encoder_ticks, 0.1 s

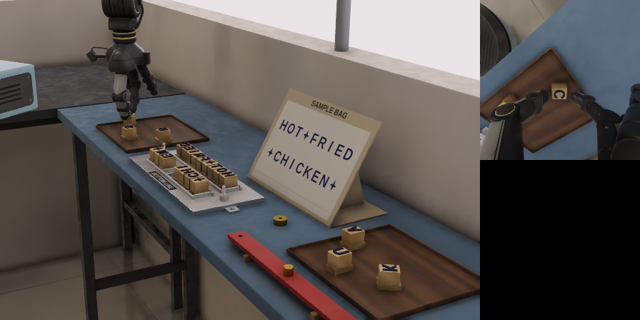R joints -5 47 7 103 -10 29 0, 722 124 56, 4 1 -100, 95 32 4, 38, tips 0 -32 176, 30 124 157, 0 29 178, -30 125 157. Torso joints 556. Camera -701 -1039 535, 82 47 -33, 50 -87 0
1987,2580,2125,3220,1939,2373,2043,38,0,-32,176,30,124,157,0,29,178,-30,125,157,556

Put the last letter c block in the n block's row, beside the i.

1985,2596,2123,3218,1936,2359,2042,38,0,-32,175,30,124,158,0,30,178,-30,125,157,556
